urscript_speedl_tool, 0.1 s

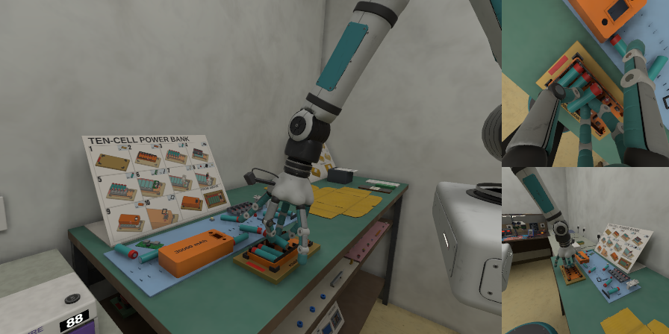R 71 247 536, -21 98 0, 71 16 69, 14, tips 0 -19 146, 95 -31 143, 9 9 146, -8 11 147, -89 -29 145. Base. Camera 305, 1 16 99, 100 -3 0

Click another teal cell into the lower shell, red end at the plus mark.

speedl(in_tool([-0.001, 0.009, 0.026, 0.00, -0.17, -0.02]), a=5)
rq_move(255)
set_thumb([0.000, 0.000, 0.000])
set_index([0.000, 0.000, 0.000])
set_middle([0.000, 0.000, 0.000])
set_ring([0.000, 0.000, 0.000])
set_little([0.000, 0.000, 0.000])
set_base([0.000, 0.000, 0.00])
